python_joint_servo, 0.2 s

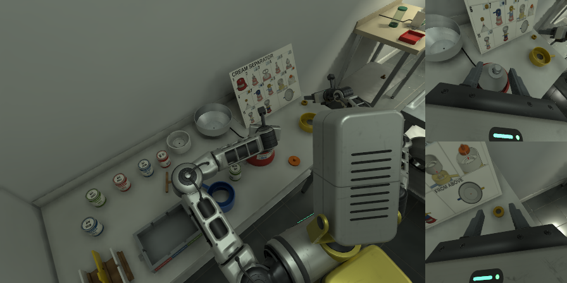R joints 63 64 -55 62 -104 42 -1, 630 -546 77, 78 -7 -63, -9 -100 0, 55. L joints 106 11 -94 101 -123 58 69, 494 -123 189, 65 -47 -60, -58 -81 1, 56. Torso joints 296. Base. Camera 22 306 873, 58 -24 -78, -45 -89 -6
right.servo_j([1.104, 1.120, -0.966, 1.087, -1.816, 0.741, -0.012])
right.gripper.move(0.055)
left.servo_j([1.851, 0.200, -1.646, 1.770, -2.147, 1.020, 1.209])
left.gripper.move(0.056)
torso.move(0.296)
base.move(0.000, 0.000, 0.000)

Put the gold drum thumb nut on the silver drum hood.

right.servo_j([1.087, 1.078, -0.953, 1.005, -1.746, 0.715, -0.137])
left.servo_j([1.878, 0.236, -1.624, 1.834, -2.125, 1.055, 1.225])
